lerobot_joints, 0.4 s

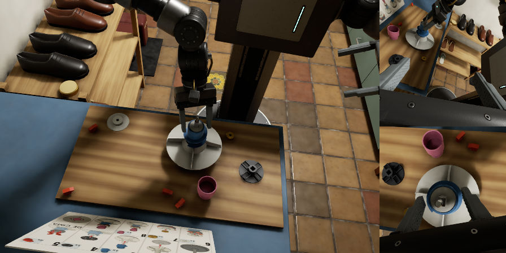R joints 120 32 -115 130 -60 -12 -19, 505 -166 999, 42 18 -89, 41 -91 1, 65. L joints 72 63 -27 134 -62 37 -65, 374 189 1182, 4 -87 -49, -96 -17 22, 110. Torso joints 696. Base. Camera 997 -116 1743, -54 -8 -84, -21 98 5
{"right_j1.pos": 119.6, "right_j2.pos": 31.7, "right_j3.pos": -114.6, "right_j4.pos": 129.8, "right_j5.pos": -59.6, "right_j6.pos": -11.8, "right_j7.pos": -18.7, "right_grip.pos": 59, "left_j1.pos": 72.5, "left_j2.pos": 62.6, "left_j3.pos": -26.9, "left_j4.pos": 134.4, "left_j5.pos": -62.1, "left_j6.pos": 36.6, "left_j7.pos": -65.4, "left_grip.pos": 100, "t1.pos": 695.8, "forward.pos": 0.0, "left.pos": 0.0, "turn_left.pos": 0.0}

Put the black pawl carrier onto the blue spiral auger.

{"right_j1.pos": 125.1, "right_j2.pos": 31.5, "right_j3.pos": -110.6, "right_j4.pos": 127.3, "right_j5.pos": -61.1, "right_j6.pos": -2.6, "right_j7.pos": -21.0, "right_grip.pos": 56, "left_j1.pos": 72.4, "left_j2.pos": 62.6, "left_j3.pos": -26.9, "left_j4.pos": 134.3, "left_j5.pos": -62.1, "left_j6.pos": 36.6, "left_j7.pos": -65.5, "left_grip.pos": 100, "t1.pos": 695.8, "forward.pos": 0.0, "left.pos": 0.0, "turn_left.pos": 0.0}
